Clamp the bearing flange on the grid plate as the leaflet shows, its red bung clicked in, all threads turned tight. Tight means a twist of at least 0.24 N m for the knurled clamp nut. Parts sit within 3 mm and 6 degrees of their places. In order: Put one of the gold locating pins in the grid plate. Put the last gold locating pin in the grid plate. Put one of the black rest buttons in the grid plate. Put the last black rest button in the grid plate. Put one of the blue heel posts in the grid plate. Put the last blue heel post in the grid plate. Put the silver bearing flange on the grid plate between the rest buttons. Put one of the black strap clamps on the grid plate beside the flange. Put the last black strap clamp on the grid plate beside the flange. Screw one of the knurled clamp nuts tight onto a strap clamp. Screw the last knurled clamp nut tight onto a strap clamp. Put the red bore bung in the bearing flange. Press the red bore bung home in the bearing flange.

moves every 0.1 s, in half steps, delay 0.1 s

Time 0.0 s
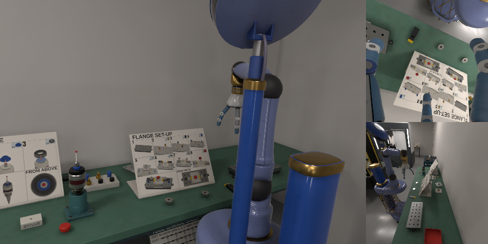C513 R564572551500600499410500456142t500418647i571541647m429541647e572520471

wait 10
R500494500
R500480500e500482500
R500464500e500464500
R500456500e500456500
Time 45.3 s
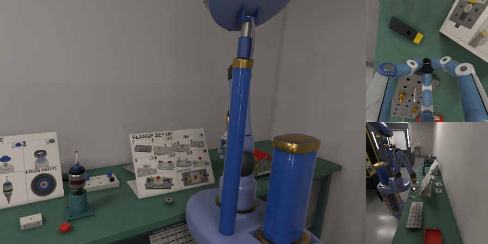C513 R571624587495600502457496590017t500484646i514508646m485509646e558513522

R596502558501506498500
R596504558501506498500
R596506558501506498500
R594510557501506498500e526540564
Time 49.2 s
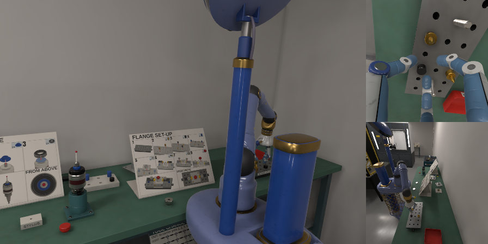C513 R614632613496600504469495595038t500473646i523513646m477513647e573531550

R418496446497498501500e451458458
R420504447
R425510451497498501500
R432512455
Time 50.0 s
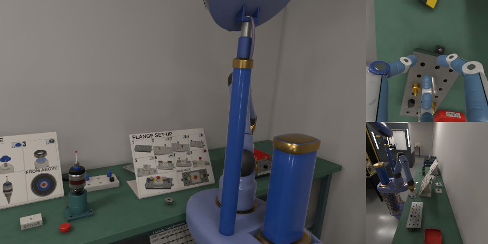C513 R586634594497600503467496594038t500473646i523513646m477513647e561519536

hold
hold
hold
B500503500
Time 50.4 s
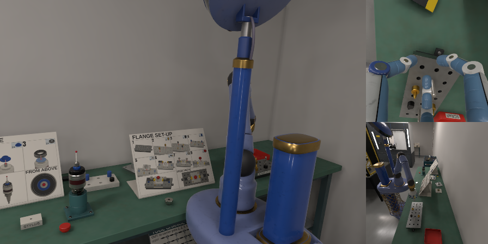C513 R586634594496600502467496594038t500473646i523513646m477513647e561519536

B499509500
B498516500
B497523500
B497529500
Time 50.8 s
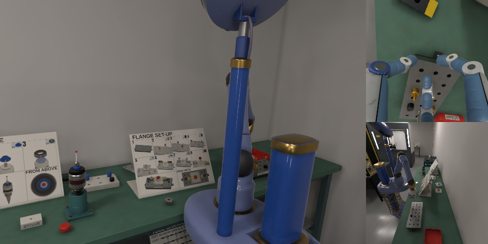C513 R582634591496600502467497594038t500473646i523513646m477513647e556519531

B497534500
B496539500
B495543501
B495547501
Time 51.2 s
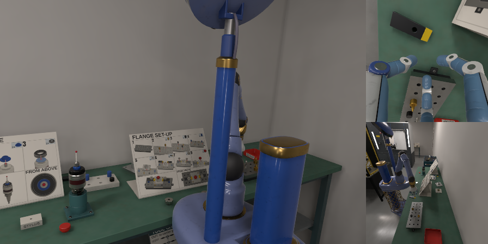C513 R570634581496600502467497594038t500473646i523513646m477513647e543519521

B495549500
B494551500
B494551500
B495552500
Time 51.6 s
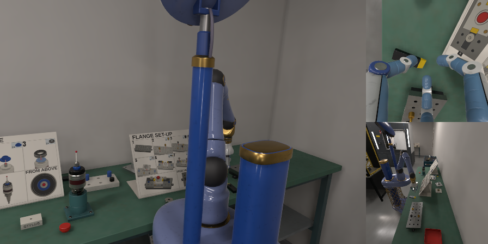C513 R552634567496600502467497594038t500473646i523513646m477513647e525519506

B495552501
B495550501
B495546500
B495543500
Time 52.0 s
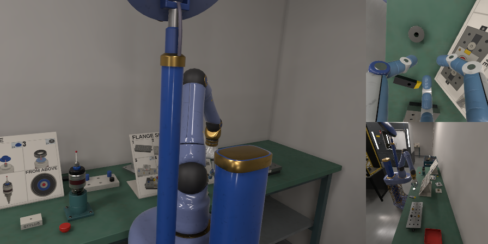C513 R535634552496600503466496594038t500473646i523513646m477513647e508519492

B496539500
B496533500
B497528500
B498522500
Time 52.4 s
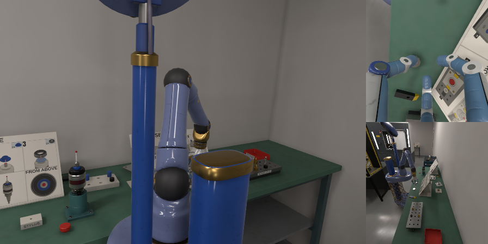C513 R522634542497600502466497594038t500473646i523513646m477513647e497519483

B498516500
B499509500
hold
hold
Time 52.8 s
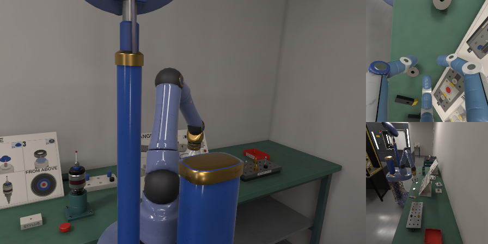C513 R518634538496600503466496594038t500473646i523513646m477513647e493519480

hold
hold
R475496494
R448492489
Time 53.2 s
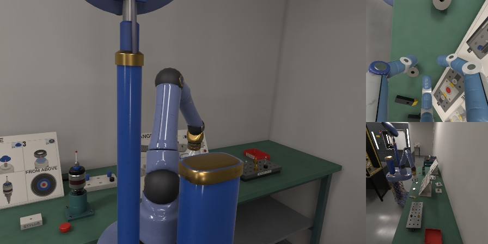C513 R517634538496600502467497594038t500473646i523513646m477513647e492519479

R421488483
R402488479498500499500
R394486476
R390484476
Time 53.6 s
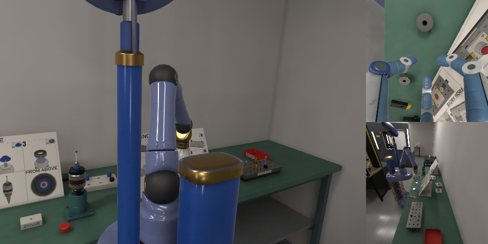C513 R499631534497600502467497594038t500473646i523513646m477513647e486515471

R393484475
R393486475
R392486477
R392484477497500501500
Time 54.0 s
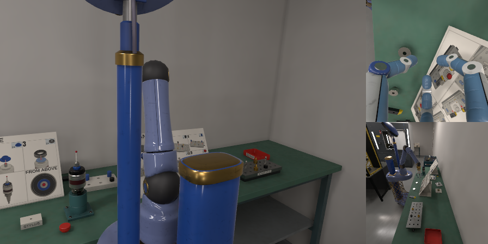C513 R475628529498600502467497594038t500473646i523513646m477513647e480513464

R394484476
R393486478
R391490486
R391496497500498500500
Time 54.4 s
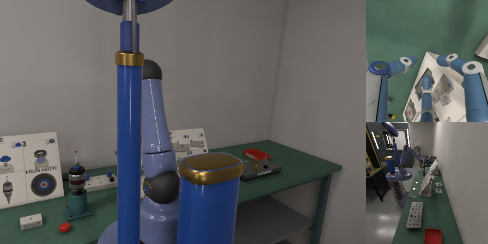C513 R451625524498600502467498594038t500473646i523513646m477513647e473514462

R396506519498500499500
R403518541
R414528562
R427532575
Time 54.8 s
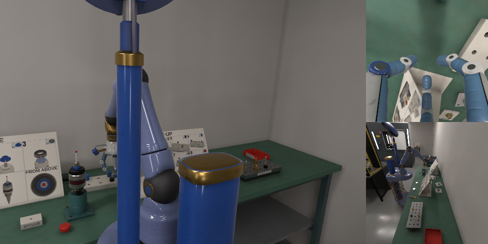C513 R428627530500600500467500594038t500473646i523513646m477513647e460522471

R446530589
R469524598500500500500
R495516601
R517510593
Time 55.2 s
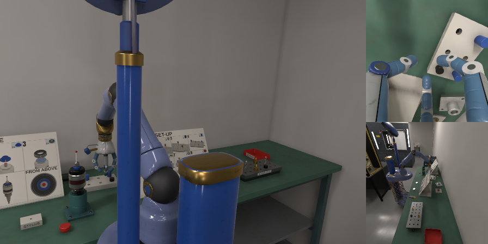C513 R418633549501600499467501594038t500473646i523513646m477513647e452538486

R521514565
R513520536
R505514515
hold
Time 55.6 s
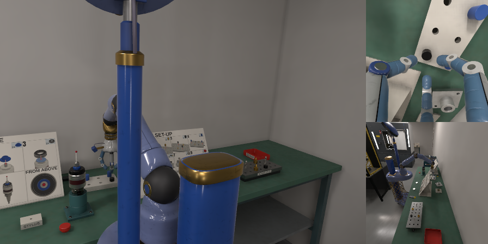C513 R420636561500600500467501594038t500473646i523513646m477513647e452544492

hold
hold
R503518499
R504534498
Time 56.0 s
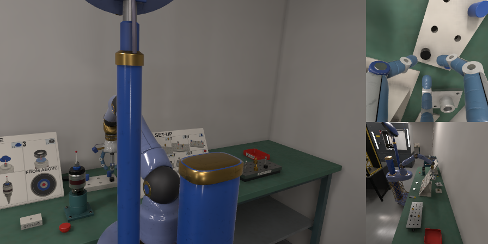C513 R421637561500600500467500594038t500473646i523513646m477513647e452544493

R504542498e489514503
R503542499
R500536500
R500526500
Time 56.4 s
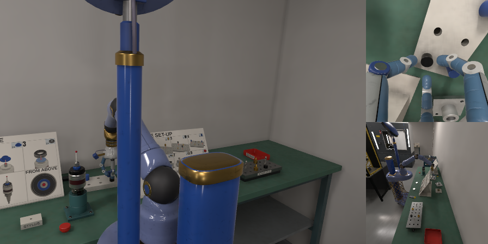C513 R421646561500600500467500594038t500473646i523513646m477513647e450548494

R500514500
hold
hold
hold
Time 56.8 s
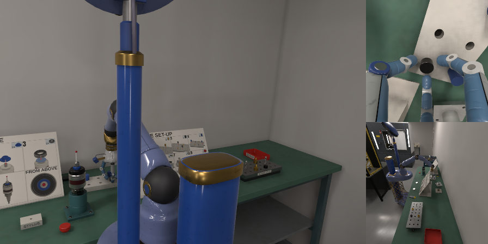C513 R421649561500600500467500594038t500473646i523513646m477513647e450549494

hold
hold
R499500497
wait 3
Rt500505500i497498500m504498500
hold
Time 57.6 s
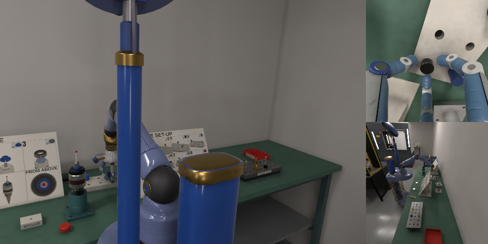C513 R421649561500600500467500594036t500474646i523513646m477513647e450549494

Rt500505500i497498500m504498500
Rt500505500i496498500m504498500
Rt500505500m504498500
Rt500505500i496498500m504497500
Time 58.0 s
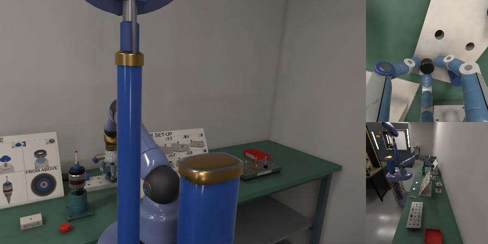C513 R421649561500600500467500594025t500481647i519511646m482510647e450549494

Rt500505500i496498500m504497500
Rt500499500i496498500m502499500
Rt500504498i496497498m506497497
Rt500512494i486492492m516491491
Rt500520489i477487485m524486484
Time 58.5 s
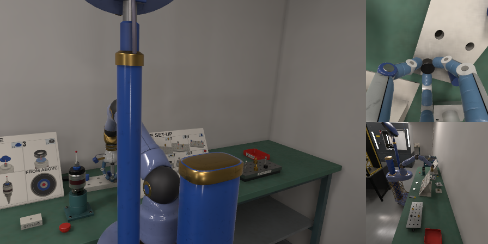C513 R421649561500600500467500594020t500483647i516509647m484509647e450549494

R500498500t500521488i475486483m526485482
R500486500
R500468500m525485483
R503458492
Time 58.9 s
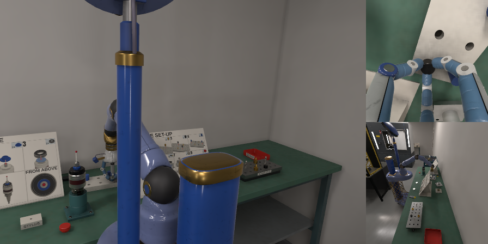C513 R421647561500600500467500594017t500485646i516509646m485509646e451547493

R505458477
R510458454
R515458427
R521456407
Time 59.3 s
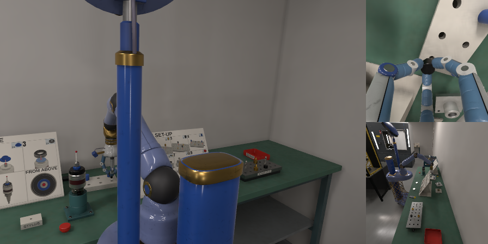C513 R423637554500600501467499594017t500485646i516509646m485509646e453536485

R522454401
R534456408
R552462422
R570470445
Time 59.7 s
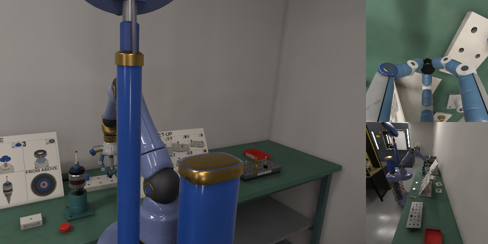C513 R429628533499600501467499594017t500485646i516509646m485509646e462521469

R583478474
R587488500
R589496516
R588500522
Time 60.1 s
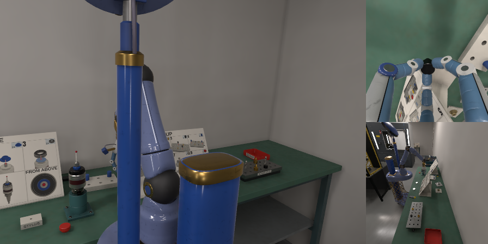C513 R447624529499600501467499594017t500485646i516509646m485509646e472515465

R588500525
R588500525
R589500523501498498500
R589500523
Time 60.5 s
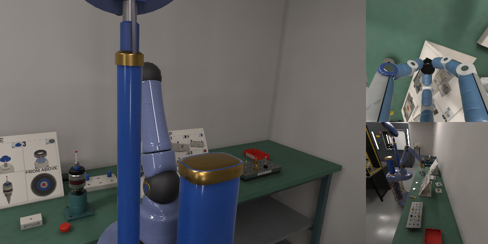C513 R467624534499600500467500594017t500485646i516509646m485509646e478515468

R587498524
R587498524
R587500524
R588500525
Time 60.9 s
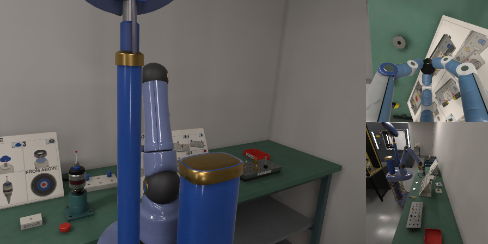C513 R486624539499600500466500594017t500485646i516509646m485509646e483516472

R587500524
R588500522
R587500524
R587498524
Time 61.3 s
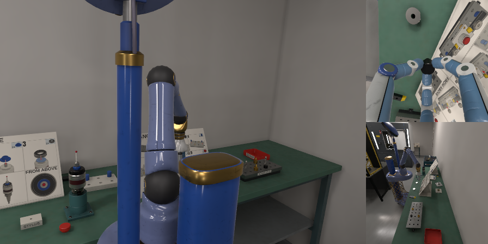C513 R506624545499600500466500594017t500485646i516509646m485509646e489519479

R587498524
R587498524t500519490i475487484
R588500522
R588500522
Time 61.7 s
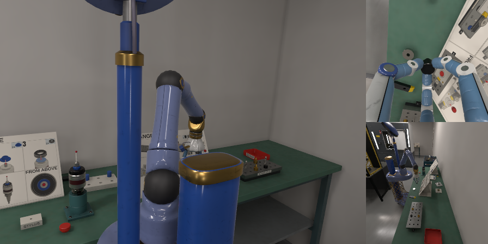C513 R525624550499600500466500594017t500485646i515509646m485508646e496523486

R587500524e531528534
R577500520
R559500516501500498500
R537500509
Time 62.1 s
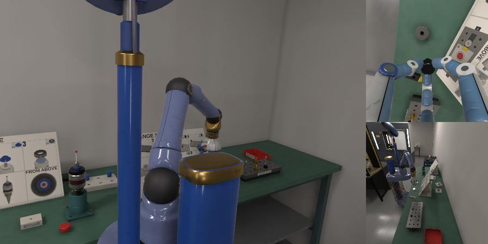C513 R543624555499600500466500594017t500485646i515509646m485508646e504529492

hold
hold
hold
R500498500
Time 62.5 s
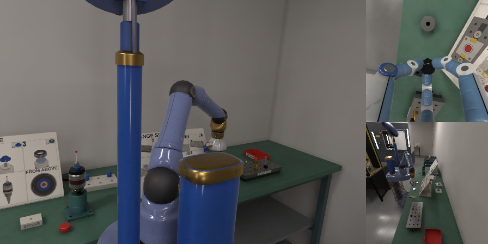C513 R546624555500600500466500594017t500485646i515509646m485508646e504530493

B501498500
B503490500
B505479500
B507469500
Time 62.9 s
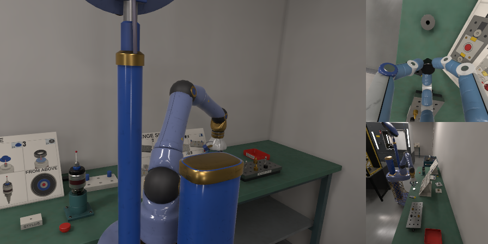C513 R548624558500600500466500594017t500485646i515509646m485508646e508530496

B510461500
B512454500
B513448499
B514445499
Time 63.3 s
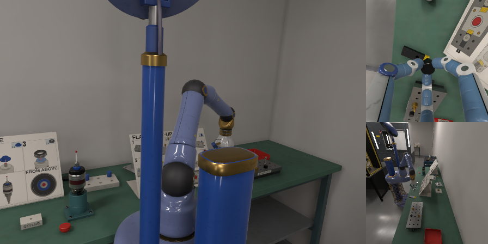C513 R561624572500600500466500594017t500485646i515509646m485508646e522530512

B514445500
B514445500
B513448500
B512454499
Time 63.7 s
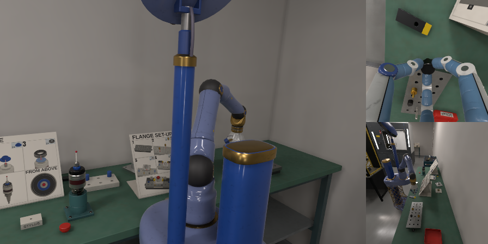C513 R578624591500600500466500594017t500485646i515509646m485508646e538530530

B510463499
B507472500
B504482500
B502492500
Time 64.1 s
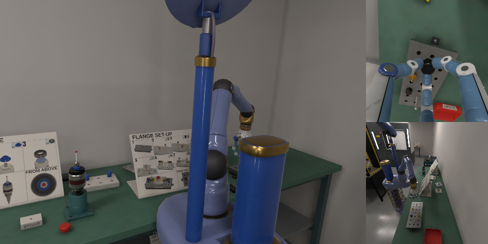C513 R589624602500600500466500594017t500485646i515509646m485508646e547530540

hold
hold
hold
hold
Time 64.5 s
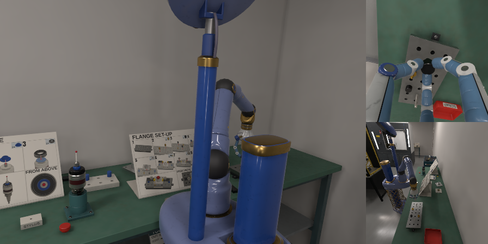C513 R589624603500600500466500594017t500485646i515509646m485508646e547530540

hold
R508490521500498500500
R521484546500494500500
R531490571500492500500
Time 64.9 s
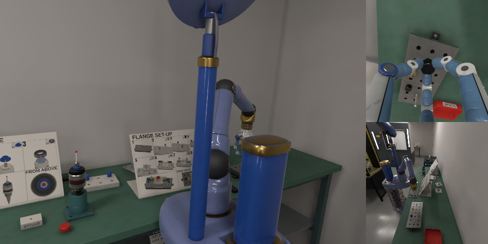C513 R590623606500600500465500594017t500485646i515509646m485508646e549533543

R536504586500490500500
R535538581500488500500
R529566563503488499500
R518564539503492499500
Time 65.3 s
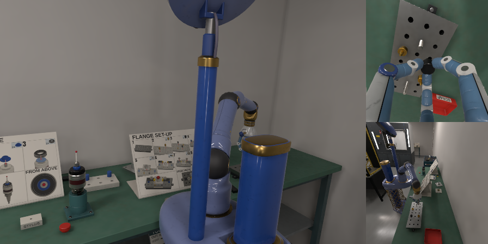C513 R598628623500600499457501591017t500485646i515509646m485508646e558553555

R509548520503494499500
R503526507
hold
hold
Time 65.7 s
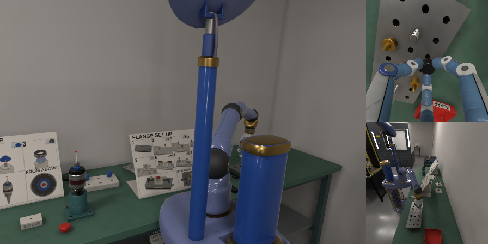C513 R599636627500600500454500589017t500485646i515509646m485508646e560558557

R500500500
hold
hold
hold
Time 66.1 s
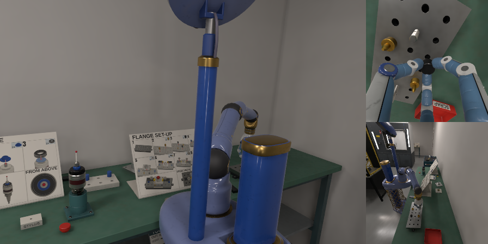C513 R599637627500600500454500589017t500485646i515509646m485508646e560558557

R502500501
hold
hold
hold
R500508500
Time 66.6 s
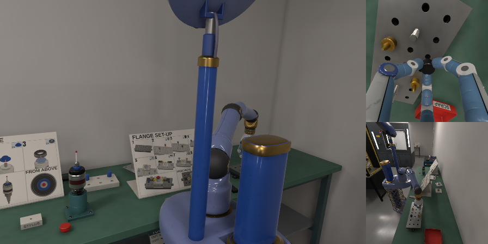C513 R600637627500600500454500589017t500485646i515509646m485508646e560558557

R502520501
R502524501
R500524500
R498524499
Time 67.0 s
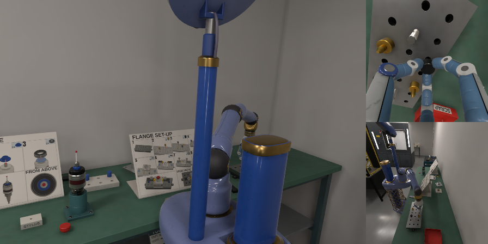C513 R600642627500600500454500589017t500485646i515509646m485508646e561560558

R500522500t500518491i475486483m525485482
R500512500
hold
hold
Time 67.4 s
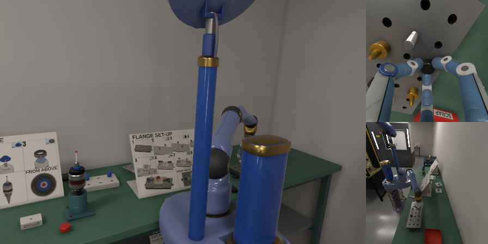C513 R600645627500600500454500589017t500485646i515509646m485508646e561561558

Rt500510496i487493493m514492493
Rt500500499i499500500m501500500
Rt500499500i501500500m499500500
Rt500499500i501501500m499500500
Rt500498500i501501500m499501500
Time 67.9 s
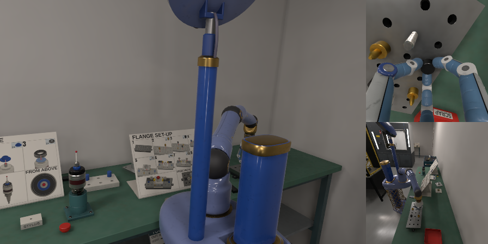C513 R600645627500600500454500589021t500483646i517510646m483509647e561561558

R500496500t500498499i502501499m498501499
R500480500t500491500i507504500m493504499
R498460499
R493444493i504502501m495503501
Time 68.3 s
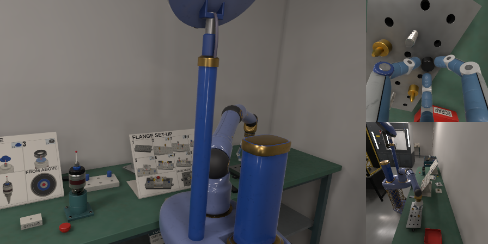C513 R600640627500600500454500589034t500475646i522513646m478512646e561559558

R482438487m498501501
R457448471499498502500
R433464453
R419472445
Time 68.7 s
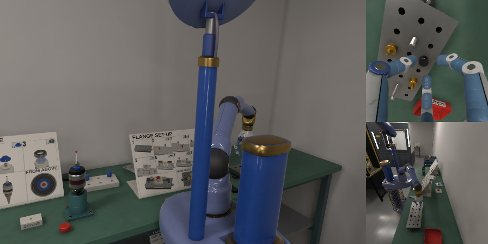C513 R591629621500600500453499588038t500473646i524514647m476513647e553545552

R417474441500498500500
R415474440499498502500e441430447
R412472440
R414474441499498502500
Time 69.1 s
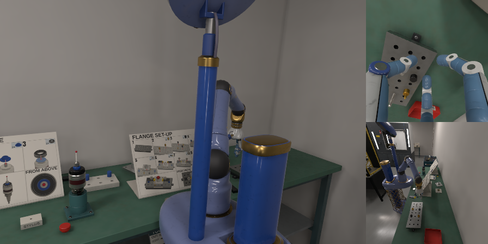C513 R572623608499600501453498588038t500473646i524513647m476513647e541528539

R415474440
R415474440
R414474441
R416474443496498502500
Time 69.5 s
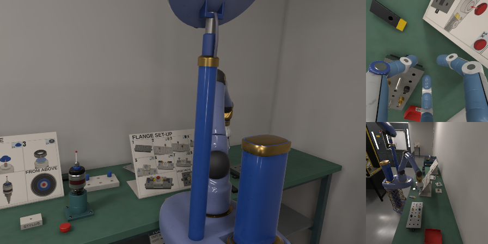C513 R553618595499600502452498588038t500473646i524513647m476513647e533517524

R414474441
R414474441499498502500
R414474441
R412474440499498502500
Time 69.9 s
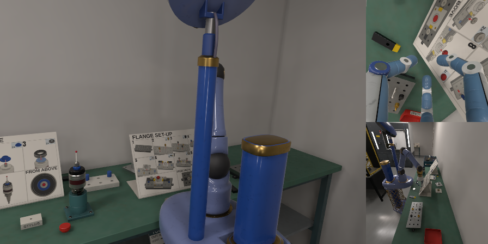C513 R534612582498600502450497587038t500473646i524513647m476513647e531511508

R413474443
R410476444
R410480448499498502500
R404482454
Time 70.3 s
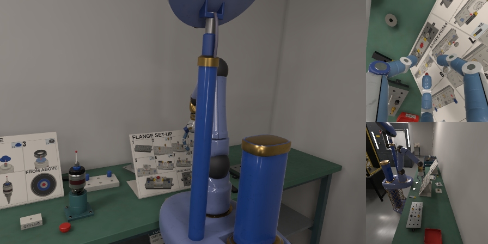C513 R515607569498600503449497586038t500473646i524513647m476513647e532508496

R402486460
R399492465498498503500
R398494467
R399496470
